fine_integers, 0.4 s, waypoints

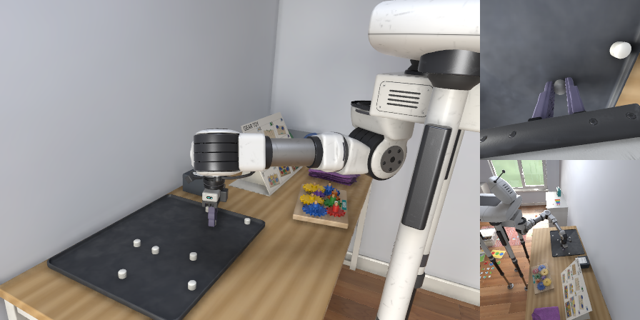R 687 32 20, 0 1 -100, 48 -87 -1, 19. Base. Camera 59 761 553, 56 -77 -32, -80 -60 5
68653,3246,1954,-30362,-7853,3,1907,0,0,0

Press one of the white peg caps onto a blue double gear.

68641,3243,5943,-30362,-7851,7,0,1,-1,0
